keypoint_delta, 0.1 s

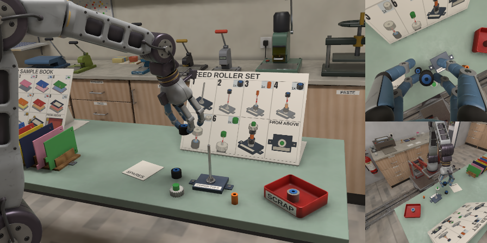R -13 368 955, 26 94 24, 66 1 -75, 43, tips 19 -29 146, 18 30 146, -18 22 147, -18 -21 147. Camera 552, -3 35 93, 100 8 0

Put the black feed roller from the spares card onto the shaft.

R538500479514501492499500492t500500500i500500500m500483494r500517494
